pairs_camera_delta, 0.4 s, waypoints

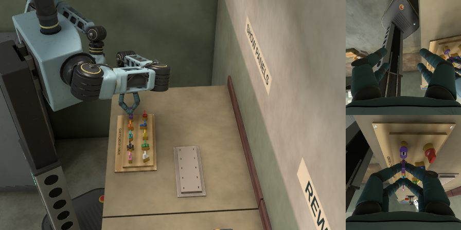R -185 -22 1721, 4 96 27, 100 -5 5, 0, tips 19 -7 129, 19 8 131, -19 5 130, -19 -5 130. L -347 -143 1793, -8 95 31, 98 14 -16, 64, tips 18 40 131, 19 -40 131, -19 -40 131, -19 40 131. Base. Camera 1255, -1 -73 -68

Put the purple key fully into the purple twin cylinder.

R: position x=+2 y=+8 z=+7 rotation rx=+0.5 ry=-0.6 rz=-0.5 thumb thumb_x=+0 thumb_y=+26 thumb_z=-17 index index_x=+0 index_y=-41 index_z=-35 middle middle_x=+0 middle_y=-37 middle_z=-34 ring ring_x=+0 ring_y=+37 ring_z=-34 | L: position x=+0 y=+0 z=-1 rotation rx=+0.3 ry=-0.3 rz=+0.2 grip=+1 thumb thumb_x=+0 thumb_y=+0 thumb_z=+0 index index_x=+0 index_y=+0 index_z=+0 middle middle_x=+0 middle_y=+0 middle_z=+0 ring ring_x=+0 ring_y=+0 ring_z=+0 | base forward=+0 left=+0 turn_left=+0.0
